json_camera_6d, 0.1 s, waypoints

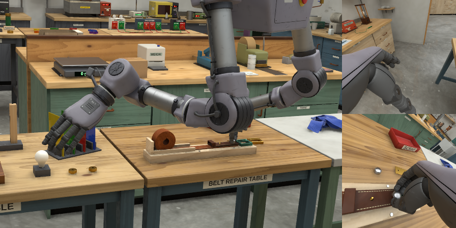R 242 98 2104, -5 97 25, 20 -24 95, 16, tips 15 31 124, 22 62 125, 5 62 125, -12 41 57, -27 38 53. L -280 62 1386, -48 76 43, 44 -21 87, 96, tips 15 12 123, 26 -105 124, 5 -106 125, -16 -106 122, -40 -102 103. Base. Camera 682, 6 -96 -26
{"right": {"position": [0.242, 0.098, 2.104], "rotation": [-0.979, -0.098, 0.179, 0.198, -0.239, 0.950], "gripper": 0.016, "thumb": [0.015, 0.031, 0.124], "index": [0.022, 0.062, 0.125], "middle": [0.005, 0.062, 0.125], "ring": [-0.012, 0.041, 0.057], "little": [-0.027, 0.038, 0.053]}, "left": {"position": [-0.280, 0.062, 1.386], "rotation": [-0.754, -0.612, 0.238, 0.443, -0.207, 0.872], "gripper": 0.096, "thumb": [0.015, 0.012, 0.123], "index": [0.026, -0.105, 0.124], "middle": [0.005, -0.106, 0.125], "ring": [-0.016, -0.106, 0.122], "little": [-0.040, -0.102, 0.103]}, "base": [0.000, 0.000, 0.000]}

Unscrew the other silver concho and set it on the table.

{"right": {"position": [0.243, 0.099, 2.102], "rotation": [-0.899, 0.061, -0.434, -0.434, -0.253, 0.865], "gripper": 0.002, "thumb": [0.016, 0.041, 0.121], "index": [0.022, 0.057, 0.123], "middle": [0.005, 0.056, 0.122], "ring": [-0.012, 0.042, 0.056], "little": [-0.027, 0.039, 0.052]}, "left": {"position": [-0.279, 0.062, 1.386], "rotation": [-0.754, -0.612, 0.238, 0.443, -0.206, 0.873], "gripper": 0.096, "thumb": [0.015, 0.012, 0.123], "index": [0.026, -0.105, 0.124], "middle": [0.005, -0.106, 0.125], "ring": [-0.016, -0.106, 0.122], "little": [-0.040, -0.102, 0.103]}, "base": [0.000, 0.000, 0.000]}
